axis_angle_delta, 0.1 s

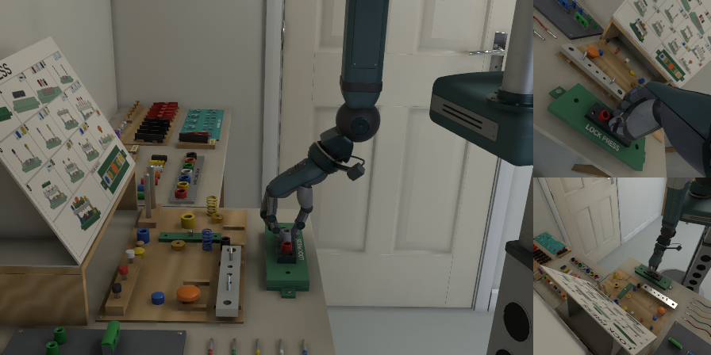R 176 429 56, 0 0 -100, 29 96 0, 11, tips 15 35 124, 24 60 125, 6 61 125. Base. Camera -768 759 558, 89 -27 -37, -28 -96 3

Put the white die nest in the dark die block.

position: 0.0 0.0 -0.9; rotation: 0.07 -0.87 -0.48 0.1; gripper: 0.0; thumb: 0.1 1.2 -0.4; index: -0.1 -0.7 -0.2; middle: 0.0 -0.5 -0.2
base: 0.0 0.0 0.0
